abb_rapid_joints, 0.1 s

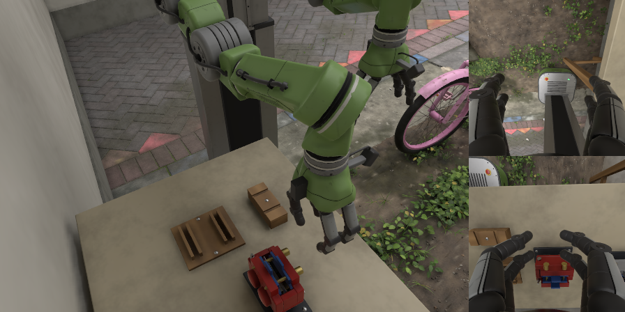R joints -6 38 19 49 129 135 132, 646 -138 104, 0 0 -100, 100 7 0, 41, tips 18 -29 147, 18 28 147, -18 30 147, -18 -29 147. L joints -11 -33 90 56 120 147 -139, 441 128 127, 0 0 -100, 0 -100 0, 126, tips 18 74 147, 18 -74 147, -18 -74 147, -18 74 147. Torso joints 773. Base. Camera 954 -358 613, -71 21 -67, 38 92 -11
T_ROB_R: MoveAbsJ [-6.4,37.7,19.5,49.3,129.3,135.0,131.9], vmax, fine, tool0;
T_ROB_R: g_MoveTo 41.5;
T_ROB_R: Set_thumb [18.4,-29.2,146.7];
T_ROB_R: Set_index [18.4,28.2,146.6];
T_ROB_R: Set_middle [-18.4,29.6,146.6];
T_ROB_R: Set_ring [-18.4,-29.2,147.1];
T_ROB_L: MoveAbsJ [-10.6,-33.1,89.8,55.7,120.5,147.2,-138.9], vmax, fine, tool0;
T_ROB_L: g_MoveTo 126.1;
T_ROB_L: Set_thumb [18.4,74.0,146.6];
T_ROB_L: Set_index [18.4,-74.1,146.5];
T_ROB_L: Set_middle [-18.4,-74.1,146.5];
T_ROB_L: Set_ring [-18.4,74.1,146.5];
Set_torso [773.5];
Set_base [0.0,0.0,0.0];

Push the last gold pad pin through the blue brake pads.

T_ROB_R: MoveAbsJ [-8.4,39.7,23.2,47.1,124.4,141.9,128.9], vmax, fine, tool0;
T_ROB_R: g_MoveTo 44.0;
T_ROB_R: Set_thumb [18.4,-30.2,146.7];
T_ROB_R: Set_index [18.4,30.1,146.5];
T_ROB_R: Set_middle [-18.4,30.6,146.7];
T_ROB_R: Set_ring [-18.4,-31.2,147.0];
T_ROB_L: MoveAbsJ [-10.7,-33.1,89.8,55.7,120.4,147.2,-138.8], vmax, fine, tool0;
Set_base [0.0,0.4,0.1];
